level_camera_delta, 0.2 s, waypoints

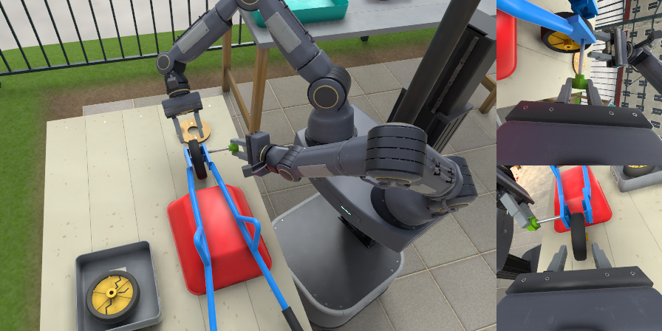R -117 832 774, 31 57 -76, -95 15 -27, 48. L 15 816 725, -64 46 62, -16 -86 48, 26. Base. Camera 1652, 5 78 63, 100 -6 0

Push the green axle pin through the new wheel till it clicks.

R505509488500500500500 L500500500500500500474 B500500500
